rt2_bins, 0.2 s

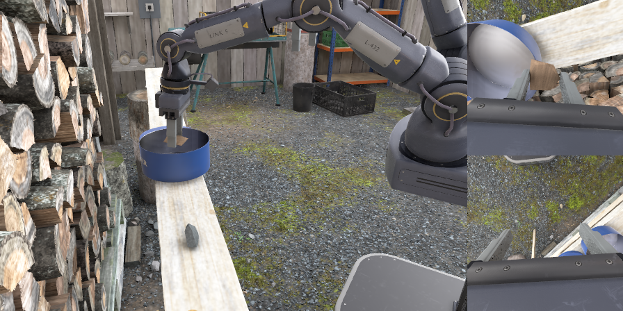R 438 84 1080, 0 0 -100, 0 100 0, 110. L 620 442 882, 7 3 -100, -42 91 0, 48. Camera 45 1091 1228, 48 -77 -42, -85 -53 0

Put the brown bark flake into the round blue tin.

0 128 128 128 128 128 128 0 153 99 126 128 127 127 163
